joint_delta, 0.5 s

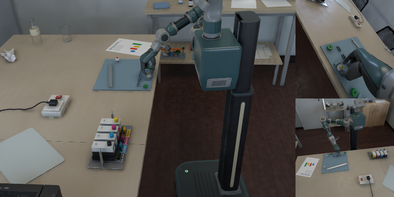R joints 72 113 -100 128 86 -29 -11, 320 -374 800, 0 0 -100, 93 38 0, 11, tips 15 28 124, 15 65 126, 7 44 74, -9 40 66, -21 39 59. Torso joints 603. Base. Camera 335 1285 1768, 0 -82 -57, -100 3 -5

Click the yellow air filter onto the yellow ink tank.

R496495493497491510505489t500509500i501488500m500500500r500500500l500500499 B500500500
